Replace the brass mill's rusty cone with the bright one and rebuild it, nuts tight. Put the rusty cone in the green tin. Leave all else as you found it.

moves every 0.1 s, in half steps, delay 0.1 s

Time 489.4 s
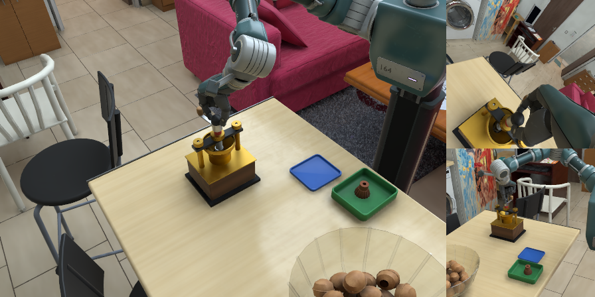C542 R484647439500600500424500565014t514527624i516565625m506545563r490542556l478542551e510584503

R502500499499408498500t500495499i500505500m500499503r500500502l500499501
R503500501500396500500t500495499m500498507r501497503l501497503
R503500501500390500500i499504500m500498507r500498506l501498505e490526601
R502500499500390500500t500499500m500500507r500499504
R504498498499392498500m500500505r500500503l500500502
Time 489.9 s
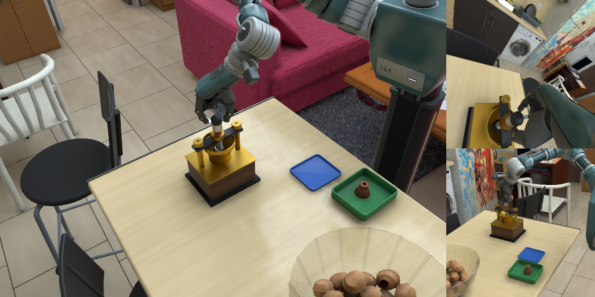C542 R484647439500600500400500492021t515521624i516571625m506543569r490540560l479539554e508587523

R504500498499394498500r500500502l500500502e500546579
R502500499497398499500r500500502
R504498498497404499500r500500502
R504498498497410499500r500500502l501500502
R504498498497412499500r500500502
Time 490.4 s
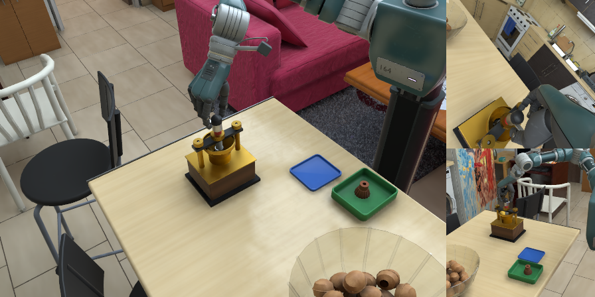C542 R484647439500600501447501415022t515521624i515572625m507543574r490540564l478539557e507598541

R504498498497408499500l500500502e480560485
R504500498499404498500l500500501e475568463
R502502499499398498500
R504500498498394501500t501502500i500498500
R506498499498392501500t500503500i500497500
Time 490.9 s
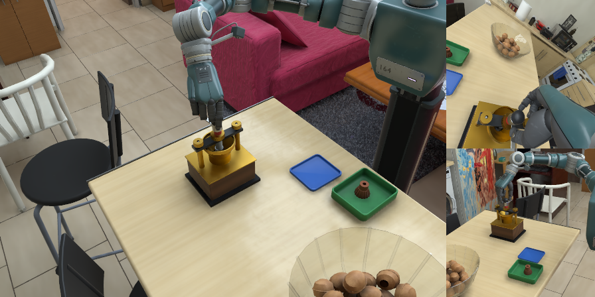C542 R484647439501600501529501404022t515521624i515572625m507543574r490540566l479539559e503611535

R506498499498402501500t500499500i500501500
R504498498500426500500t500504500i500496500e494502422
R504498500500454500500t500509501i500491501
R504498500500478500500t500503500i500497500
Rt500499500i500499500
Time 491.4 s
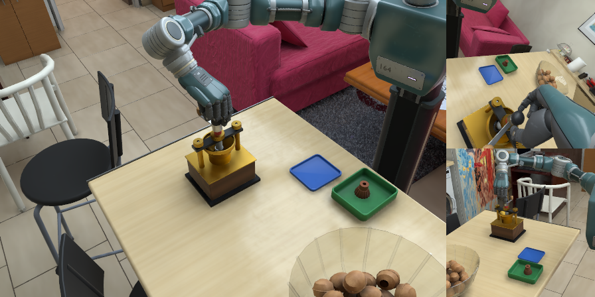C542 R484647438500600499586499449015t515526624i515567626m507543574r490540566l479539559e500613517

R503500501t501504499i501493498
Rt501512498i502486497m500500498r500501498l500501498
Rt501516496i502483495m500500497r500500497l501500497
R503500501501506502500i502483495m500500497r500500497l501500497
R503498501501520502500m500500497r500500497l501501498
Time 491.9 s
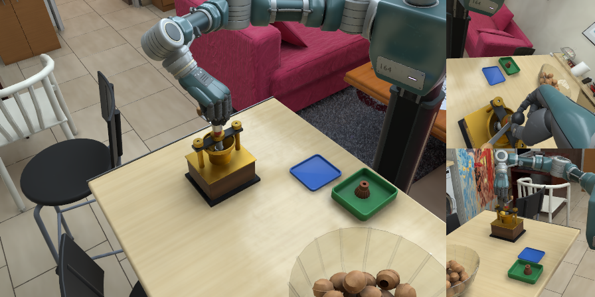C542 R484647439500600500588499452010t515529624i515565625m507543572r490541564l479540558e500613516

R502498499501544502500t501514496i503483495m500500497r500500497l501500498e503496540
R500500500500576500500t502515495i503482494m500500497r500500497l500500498
R501498502500600500500m500500497r500500497l500500498
R501500502501608502500m500500497l500500498e517484587
R501500502501608502500m500500497r500501497l500501498
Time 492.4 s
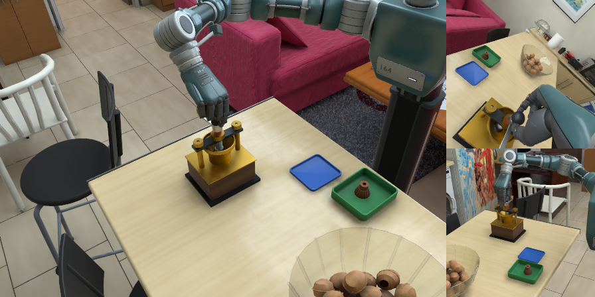C542 R484647439500600501553500415010t514529624i515564625m507543567r490540560l479540554e501613529

R501498502499602503500
R501498502499598503500t503515496m500501498l500501499
R501498502499596503500r499501499l500501499
R501498502501596502500
R501498502501598502500e500466476
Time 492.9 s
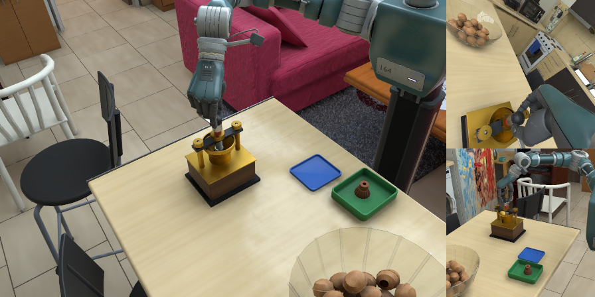C542 R485647438500600500466500406010t515529624i515564625m507544564r490541557l478541552e505607542

R503498501501602502500m500501499r500501499
R503498501501606502500
R503498501501608502500e494462417
R503498501501610502500
R504498500501610502500
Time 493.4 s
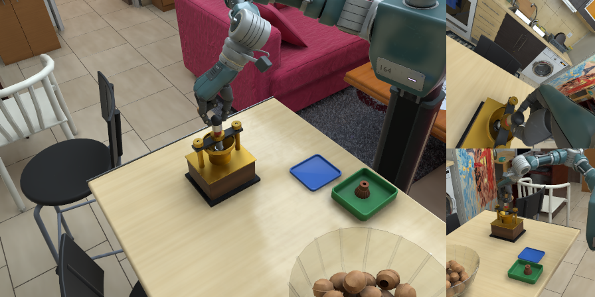C542 R484647439501600500404501471011t516528624i516563625m507545563r490542556l478542551e504598529

R504498500501608502500e506474401
R504498500501604502500t501515496i502486496r500501500e522452402
R504496500501584502500t501507498i501494498e531442418
R504496500501560502500t501500500i500501500r500499500e528458444
R503496501500522500500t501499500r500499500
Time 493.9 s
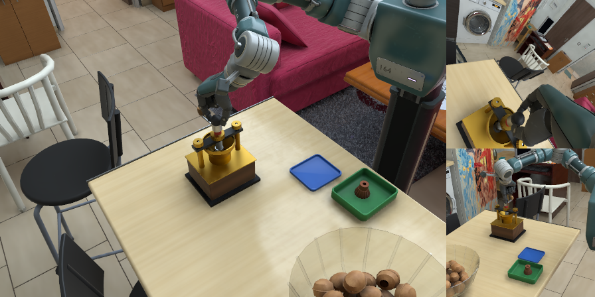C542 R484647438500600500419500559012t514528624i516564625m507545563r490543556l478542551e508587505

R503496501500484500500t501498500i500501500
R503498501500446500500t501498500i500501500
R503500501500416500500t500496500i500504500e493500567
R503500501500400500500t500494500i500506500m500499505r500500503l500499501
R503500501500394500500t500496500m500498507r500499504l500498505
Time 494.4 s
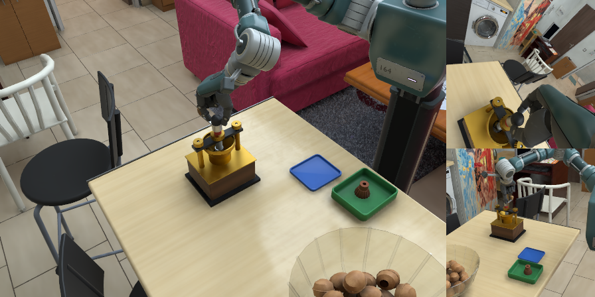C542 R484647439500600500408500538017t516524624i515566625m507545563r490542556l478542551e509585511

R502500499499392498500t500499500i500503500m500498507r500499507l500499504e492532600
R502500499499392498500m499500506
R502498499500394500500m499500505r500499505l501500502
R503500501500398500500r500500502e501546570
R502500499497402499500r500500502l500500502
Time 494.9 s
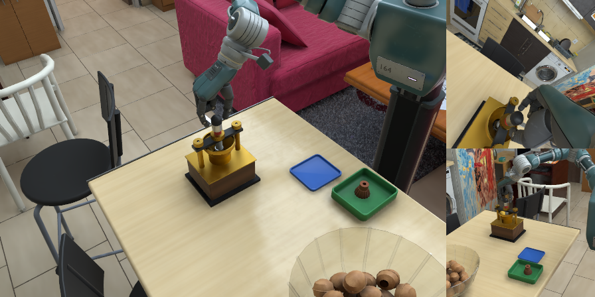C542 R484647439500600501416501446022t515521624i516572625m506543572r490540564l478540556e507593535

R504498498497408499500l500500502
R504500498499412498500i499500500
R504500498499410498500e485548491
R503500497499406498500t500501500i500499500l501499501e478568475
R502500499499402498500t500503500i501497500
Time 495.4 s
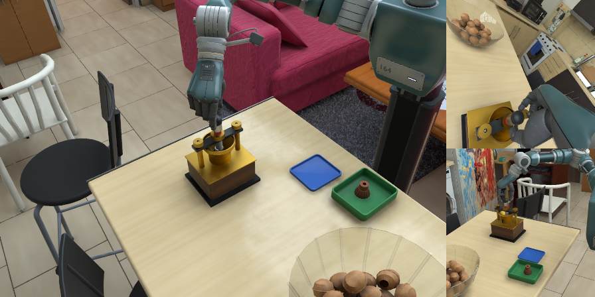C542 R485647439500600501485501401022t515521624i515572625m506543574r490540566l478540559e506604541

R503500501499396498500t499500500i500499500
R504498500497392499500t499505500i499494500
R506500499497394499500i499495500
R505500498500414500500i500494500
R504498498501440502500t500504500i500494500
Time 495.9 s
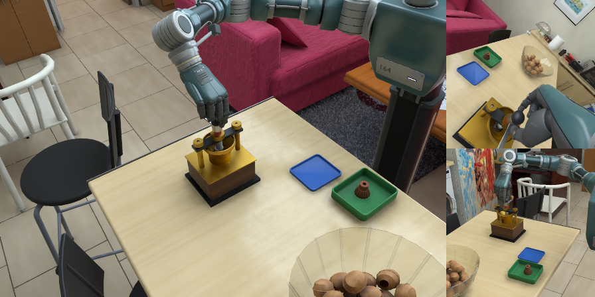C542 R484647439500600499570499429015t515526624i515568626m506543574r490540566l479539559e500613524

R504498500501478502500t500504500i500499500
R503500503503516501500i501495498e501496513
R503500503503554501500t501510497i502489496m500500498r500500498l500501498
R503500501501582502500t502515495i503482494m500500497r500500497l500500497e508492577
R501498502501600502500t503516495
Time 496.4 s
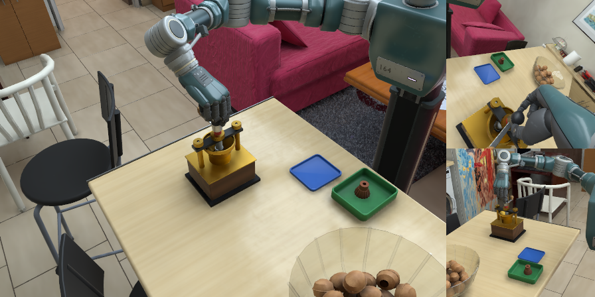C542 R484647438500600501576500435011t514528625i515565625m506543574r490540566l479539559e500613521

R501498502500608500500i502483495m500500497r500500497l501500498
R503498501498608501500m500500497r500500497l501501498
R503498501499602503500m500500497l501501498
R503498501499596503500m500500497r500500497l500500498e513472529
R503498501499596503500
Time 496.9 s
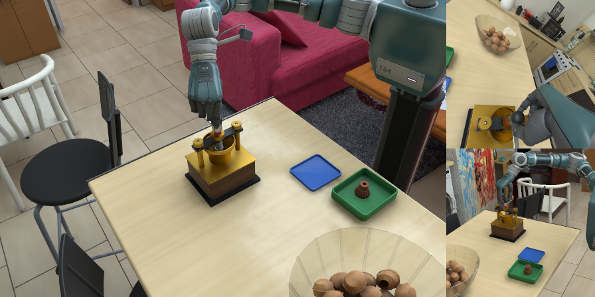C542 R484647439501600501494501400009t514530624i515564625m506543569r490540561l479540555e504610540

R503498501499598503500m500500497r500500497l500500498
R503498501501600502500
R503498501501602502500m500500497r500501498l500501498
R502496499501606502500t502513496i502485495m500501498e493460426
R502496499501608502500t502512497i502487496l500501499
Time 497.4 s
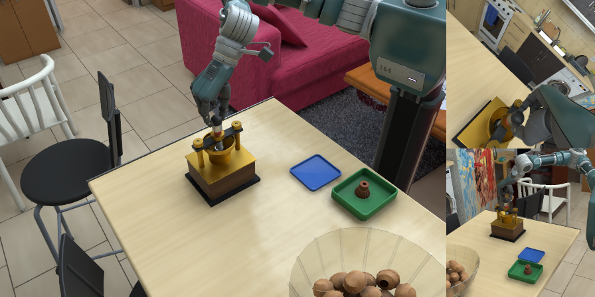C542 R485647439501600500419501441010t515529624i515564625m506543565r491540558l479540552e504603536

R504496500501608502500t502507498i501493498m500501499r499501499l500501499
R504496500501608502500t502508498e501476399
R504496498501608502500t502508498i501494499r499501499e515456397
R504496498501602502500t501506499i500496499e529438404
R504496500501578502500t501502500i500499500e529448428
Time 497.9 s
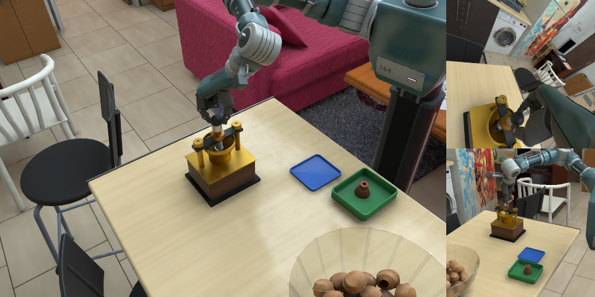C542 R484647439500600500406501535012t514528624i515563625m506545563r490542556l478542551e505593513

R503496501500550500500t501500500i500500499e523464453
R503496501500510500500t501499500i500501500
R503498501500474500500t501498500i500502500
R503500501500436500500t501498500i500502500e495496548
R503500501500410500500t500495500i500505500m500500501r500499501l500499501
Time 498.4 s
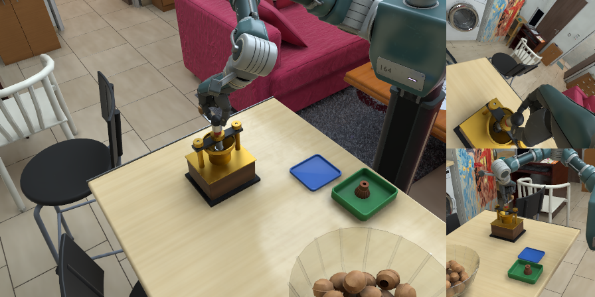C542 R484647439500600500421500561014t515526624i515566625m506545563r490542556l478542551e509585504

R503498501502398499500i500505500m500499506r501497503l501498503
R503500501501394497500i500504500r500499506l501498505e491526598
R502500499499392498500i500502500m500500506r500500505
R502500499497392499500i500501500m500500506r500499503e497542596
R503498501497396499500r500500502l500500502
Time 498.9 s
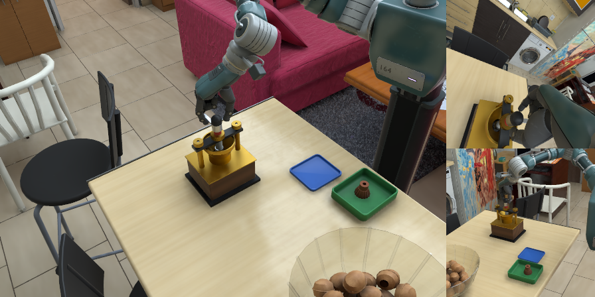C542 R484647439501600501403501476021t515521624i515571625m506544569r490540561l479539555e507589527

R503498501500400500500r500500502
R502500499500404500500m500500502r500500502l500500502
R501500497499410498500m500500501r500500502l500500502e497534523
R504500498499412498500r500500502
R505498498497408499500l500500502e482558488
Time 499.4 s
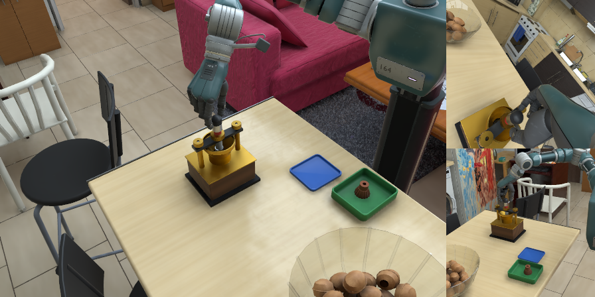C542 R484647439500600501458501409022t515521624i515572625m506543574r490540565l478539558e507599542

R504500498499404498500e474578472
R503502501499400498500
R504500500499394498500t501502500i500498500
R505498498498392501500t501505499i500497499l501500499
R505498498498398501500t500502500i499499500l501500500e488504405
